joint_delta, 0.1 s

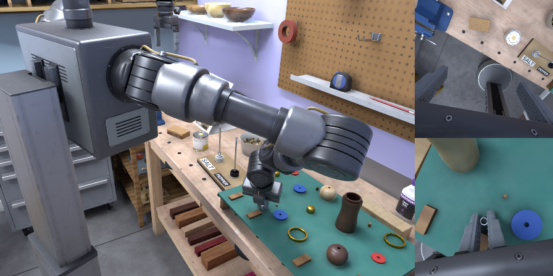R joints 64 71 -110 125 -27 -39 -81, 389 -359 80, 40 15 -91, 35 -94 0, 12. L joints 135 26 -130 89 -74 40 144, 555 290 468, 0 0 -100, 0 -100 0, 110. Torso joints 924. Base. Camera -319 -783 725, 65 61 -45, 69 -72 1

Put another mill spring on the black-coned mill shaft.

R539497483514473506518496 L499501500500500499500500 B500500500
